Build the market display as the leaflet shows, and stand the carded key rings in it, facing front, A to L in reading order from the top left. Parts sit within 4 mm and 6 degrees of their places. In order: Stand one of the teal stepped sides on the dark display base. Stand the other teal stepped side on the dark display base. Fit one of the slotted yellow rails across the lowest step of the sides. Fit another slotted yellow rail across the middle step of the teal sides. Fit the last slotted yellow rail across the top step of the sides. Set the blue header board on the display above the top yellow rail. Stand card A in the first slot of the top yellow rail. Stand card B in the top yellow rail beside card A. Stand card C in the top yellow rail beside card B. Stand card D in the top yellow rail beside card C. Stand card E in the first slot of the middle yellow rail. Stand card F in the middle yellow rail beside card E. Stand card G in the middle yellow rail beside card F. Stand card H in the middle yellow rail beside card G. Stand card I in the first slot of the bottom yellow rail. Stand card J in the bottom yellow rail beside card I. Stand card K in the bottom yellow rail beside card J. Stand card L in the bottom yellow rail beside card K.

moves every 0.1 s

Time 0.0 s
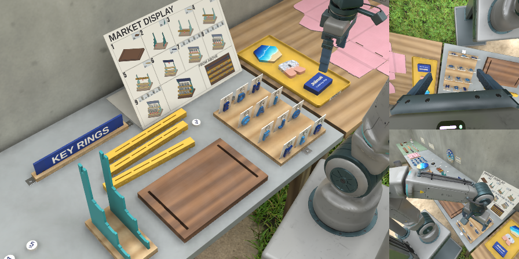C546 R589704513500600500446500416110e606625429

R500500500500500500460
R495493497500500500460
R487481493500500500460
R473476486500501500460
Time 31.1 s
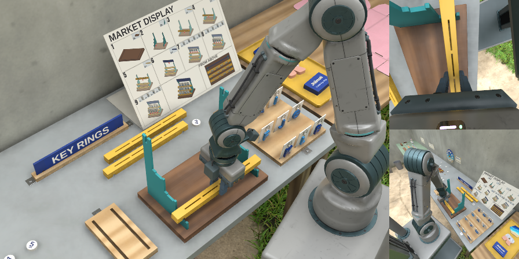C546 R516761454495600507566508425024e564628451

hold
R500500500
R500502500
R500504500
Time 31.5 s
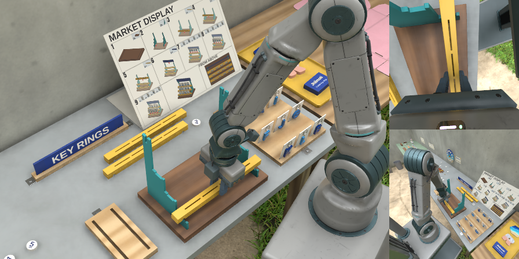C546 R516762454495600507566508425024e564628451

R501506501
R502505500
R503503498
R502502498499499498500
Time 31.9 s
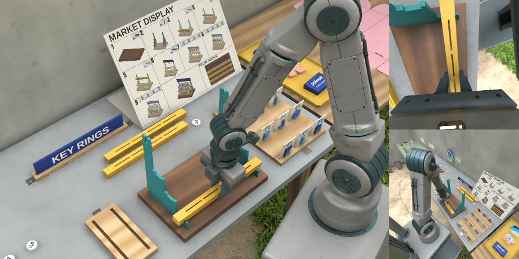C546 R516764454495600507566508425024e562629451

R501502499496499496500
R500503500495500495500
R500503501496500496500
hold
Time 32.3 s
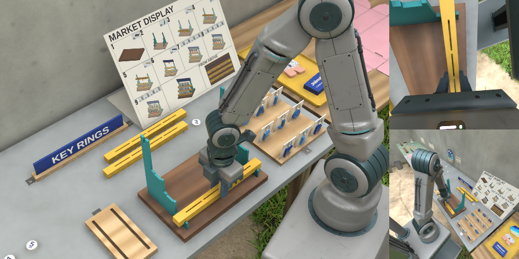C546 R516765454501600501566500425024e560630456

R501500502499500499500
R502500503
R502500503
R502501502
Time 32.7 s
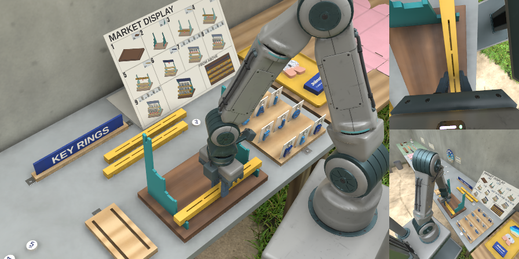C546 R517765455501600501566500425024e560630457

R500502500
R500503500
R499505500
R500504500
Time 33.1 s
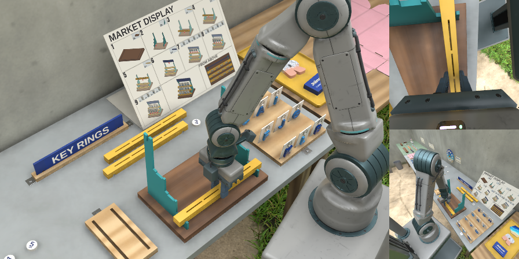C546 R517766455501600500566500425024e560631457

R500502500
hold
hold
hold
R500500500
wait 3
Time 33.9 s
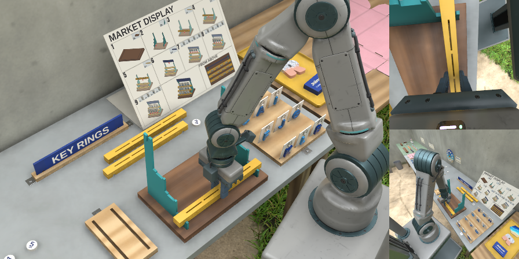C546 R517766455501600501566500425024e559631457

R500500500500500500515
hold
hold
hold
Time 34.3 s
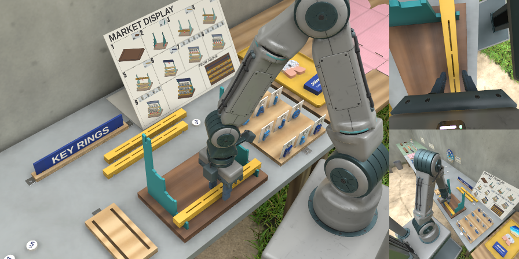C546 R517766455501600501566500425039e559631457

R500494500
R500481501
R499468503
R494463506
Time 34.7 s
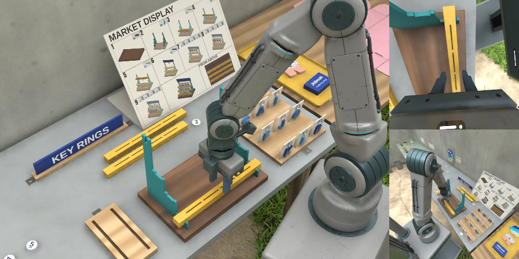C546 R516758455501600501566500425039e565628454

R485467513
R473477523
R464488533
R459499537
